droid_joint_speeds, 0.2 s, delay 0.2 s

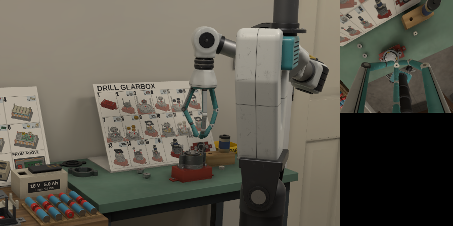R joints -45 68 59 131 -95 108 29, 255 -416 141, 0 -1 -100, -99 12 0, 13, tips 0 -13 199, 12 7 199, -11 6 199. Torso joints 385. Base. Camera -153 1188 500, 30 -94 -18, -95 -31 4

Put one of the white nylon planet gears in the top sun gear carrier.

[-0.01, 0.03, -0.07, -0.01, -0.03, -0.07, 0.01, 1.00, 0.000, 0.000, 0.000, 0.000, 0.000, 0.000, 0.000, 0.000, 0.000, 0.000, 0.000, 0.000, 0.00]
